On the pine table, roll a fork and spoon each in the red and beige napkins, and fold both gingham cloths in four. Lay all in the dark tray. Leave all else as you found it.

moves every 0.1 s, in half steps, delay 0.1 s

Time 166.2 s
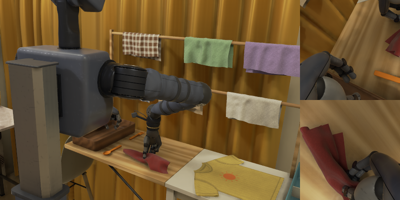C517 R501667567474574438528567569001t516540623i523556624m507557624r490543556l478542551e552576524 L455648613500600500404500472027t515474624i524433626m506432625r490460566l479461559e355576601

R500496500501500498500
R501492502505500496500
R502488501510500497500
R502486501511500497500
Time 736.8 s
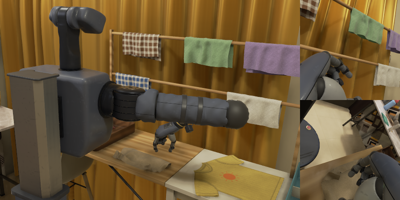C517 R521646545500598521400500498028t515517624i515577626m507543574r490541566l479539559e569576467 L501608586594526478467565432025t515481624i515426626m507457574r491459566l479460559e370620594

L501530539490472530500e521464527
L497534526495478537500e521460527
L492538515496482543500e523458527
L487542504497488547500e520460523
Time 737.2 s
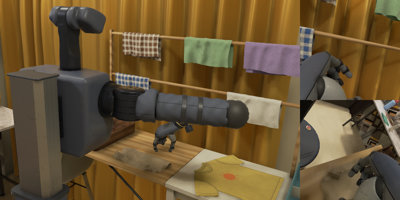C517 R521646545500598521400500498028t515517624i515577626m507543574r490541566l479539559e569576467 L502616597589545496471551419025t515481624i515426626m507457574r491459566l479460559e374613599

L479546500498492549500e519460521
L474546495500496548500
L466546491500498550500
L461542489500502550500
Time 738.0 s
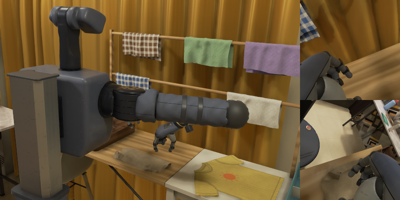C517 R521646545500598521400500498028t515517624i515577626m507543574r490541566l479539559e569576467 L486637595537593501448522417025t515481624i515426626m507457574r491459566l479460559e380597607

L459518489500506534500e509470508
L463514488499506530500
L468510491499506525500
L473508494499504519500
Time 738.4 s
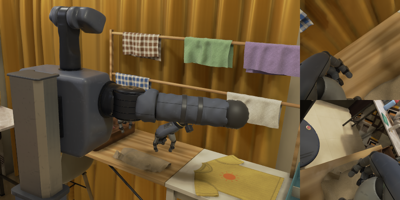C517 R521646545500598521400500498028t515517624i515577626m507543574r490541566l479539559e569576467 L475642592512599500440507420025t515481624i515426626m507457574r491459566l479460559e382591608

L482506495500504515500
L489502497500502508500
L496500499
hold
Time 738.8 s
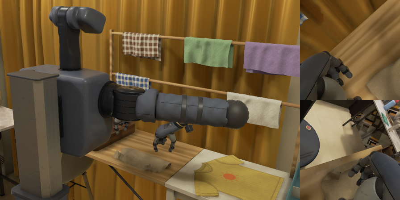C517 R521646545500598521400500498028t515517624i515577626m507543574r490541566l479539559e569576467 L471643591500600500437500422025t515481624i515426626m507457574r491459566l479460559e382589609

hold
Li500499500
Lt500506501i501492501m499500508
Lt500516502i503484502m498492528
Lt500526500i505475500m498466546
Lt500525498i506477498m500443541
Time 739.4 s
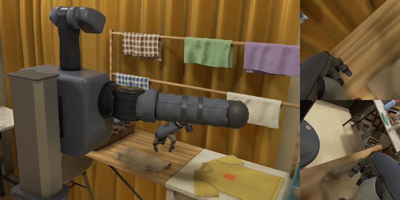C517 R521646545500598521400500498028t515517624i515577626m507543574r490541566l479539559e569576467 L470643591500600500437500422034t515487626i516418627m506457584r491459566l479460559e382589609

Lt500517497i506485497m501452524
Li504493498m502470504
Lm501486499
hold
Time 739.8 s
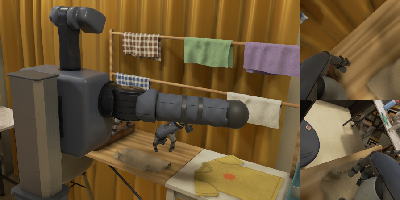C517 R521646545500598521400500498028t515517624i515577626m507543574r490541566l479539559e569576467 L470643591500600500437500422096t515512623i523395625m506402626r491459566l479460559e382589609

Ri500501500
Rt500495501i501507501m499500508
Rt500485501i504517501m498510530
Rt500477500i505521500m499538547
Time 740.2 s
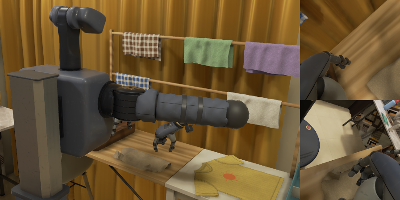C517 R521646545500598521400500498030t515516625i515578626m506543576r490541566l479539559e569576467 L470643591500600500437500422096t515512623i524394624m506394625r491459566l479460559e382589609

Rt500477498i506518498m500560541
Rt500484497i505514497m501547522
Rm502528503
Rm501512499
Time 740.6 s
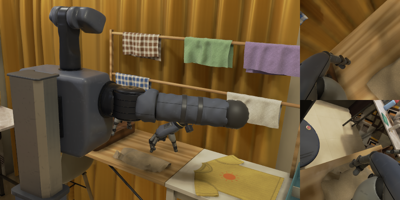C517 R521646545500598521400500498092t515491624i522602625m505595626r490541566l479539559e569576467 L470643591500600500437500422096t515512623i524394624m506394625r491459566l479460559e382589609

Ri501501500
hold
Rt500510501i500491501m500493500 Lt500490501i500505501m500506500
R500502500500496500500t500517501i500488501m500487500 L500502500t500483501i500512501m500513500
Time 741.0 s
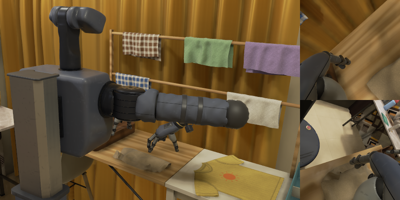C517 R521646545500598521400500498096t515487623i524606624m506606625r490541566l479539559e569576467 L470643591500600500437500422096t515512623i524394624m506394625r491459566l479460559e382589609

R501504502500494500500t500516501i500487500m500487500 L502504499i500513501m500513500
R502506506498490501500t500514500i500488500m500487500 L504506499t500487500i500511500m500513500
R501508510496484499500t500507500i500487500m500487500 L504510501500498500500i500511500m500513500
R501510510496480499500t500506500i500494500 L504514501i499500500m500501500
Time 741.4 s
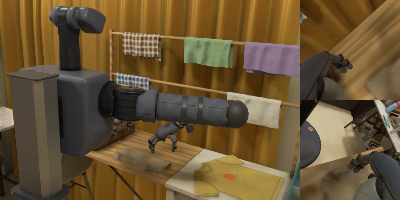C517 R521646545499598520400500493071t515505624i523591625m506592625r490541566l479539559e569577470 L471644591500600500437500422072t515495624i524408626m506408625r491459566l479460559e383590609

R502512512496478499500t500504500i500495500m500495500 L506514500500498500500t500490500i500502500m500502500r500500499l500500499
R502514514493474498500t500504500i500499500m500500501 L506516500t500497500i500503500m500503500r499500500l500501500
R502516514493472498500t501508500i500496500m500498500r500500499l500500499 L508518500501498502500t500499500i500503499m500505500
R501516516493470498500t500503500i500498500r500499500l501500500 L508520500500496500500i500504500m500504500r500500501
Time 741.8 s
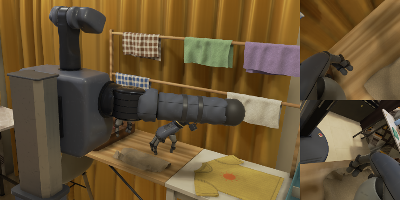C517 R521649548496599516403500476056t515511624i523583625m506583625r490541566l479539559e569578479 L472647591500600500439500421058t515486624i524413626m506414625r490460565l479461559e384592608

R501516518493468498500t500507500i500495500m500494499r500500498l501500499 L508520500500496500500t500498500i500501500m500501500
R501516518494468495500t500497500i500501500m500500501r500500501l500500501e489502562 L508522500t500501500i500503500e512506498
R503518516494466495500i500501500m500501500e487502562 L508520500500498500500
R503518516494466495500e486508557 L508520500500496500500
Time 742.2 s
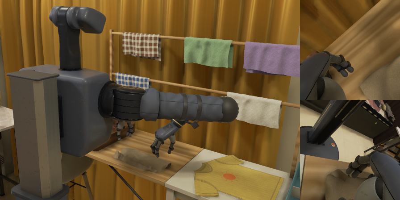C517 R522653551495599510412500453047t515517624i523579625m506579625r490540565l479539559e568580492 L474652591500600500440500420056t515487624i524416625m506417625r490460566l479461560e387594608

R501518516494468495500e485508553 L508520500500496500500
R501516516494470495500e483504553 L509518502
R500514515494472495500 L508518500500498500500
R500514515496474495500 L506518500
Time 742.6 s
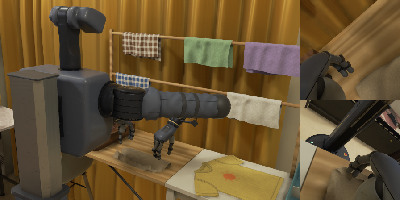C517 R522657555496600504426500433053t515513624i523581625m506581625r490540566l478539560e564581504 L476656591500600500442500418056t515489624i523418625m506417625r490460566l479461560e390597607

R502512512496476495500 L506514500502498499500
R500510508497480497500 L506512498
R500508506497484497500 L504510499500498500500
R499506504499490496500 L502506499
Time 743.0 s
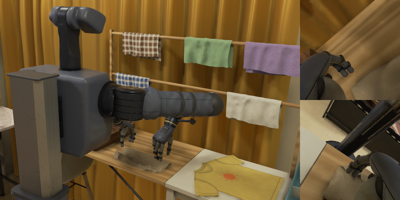C517 R523660557499600501440500420053t515513624i523581625m506581625r490540566l478539560e561583512 L478659591500600501443500417056t515489624i523418625m506417625r490460566l479461560e392599606

R499504504499494498500 L502504499
R501502502500496500500
L500500500
hold
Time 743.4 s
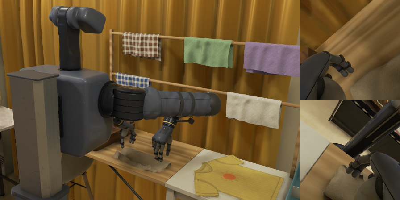C517 R523661558500600500444500417053t515513624i523581625m506581625r490540566l478539560e559583515 L478661591500600500444500417056t515489624i523418625m506417625r490460566l479461560e392600606

hold
R500504500 L500504500
R500508500 L500508500
R499514498 L499514498
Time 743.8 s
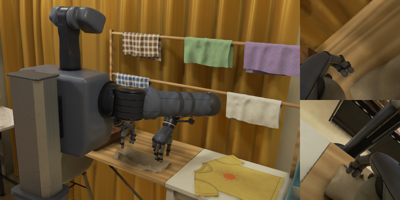C517 R523661558500600500445500417053t515513624i523581625m506581625r490540566l478539560e560583515 L478661591500600500444500417056t515489624i523418625m506417625r490460566l479461560e392600606

R501520498 L499520498
R502524499 L499524498501500498500
R502526499 L498526499
R501524498e495506506 L498524501e501506498
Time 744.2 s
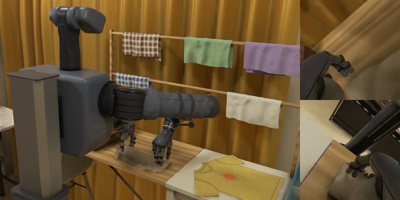C517 R523666558500600500445500417053t515513624i523581625m506581625r490540566l478539560e559586515 L478666590501600501444501417056t515489624i523418625m506417625r490460566l479461560e392603605

R502520499 L500522500502500499500
R500516500 L500516500
R499512498 L499512498
hold
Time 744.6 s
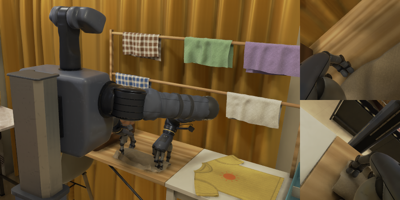C517 R523670558500600500445500417053t515513624i523581625m506581625r490540566l478539560e558587516 L478670591501600501444502417057t515489624i523418625m506417625r490460566l479461560e392604604

hold
Rm500501501
hold
Rt500501500 Lt501500500
Rt500506500i500498500m500498500r500500499l501500499 Lt501495500i500503500m500502500r500500499
Rt500501500i501500500m500500501r499500500l501500500 Lt501488499i500506500m500506499r500500497l500499498
Rt500506500i500497500m500497500r500500499l500500499 Lt502481498i499509500m500509499l501500497
